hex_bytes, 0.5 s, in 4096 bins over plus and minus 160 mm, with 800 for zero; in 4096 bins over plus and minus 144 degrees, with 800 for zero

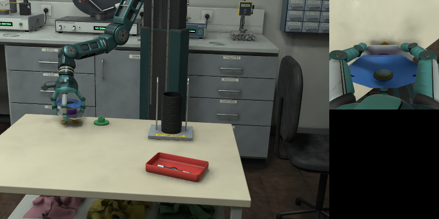R -383 555 1689, 0 100 0, -7 0 100, 95, tips 0 -54 152, 45 26 152, -54 31 153. Base. Camera 602, 1 30 95, 100 -3 0

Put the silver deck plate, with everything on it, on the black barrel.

4B46ED55B7FD80178373D8008008007FB81B809800800800800800800
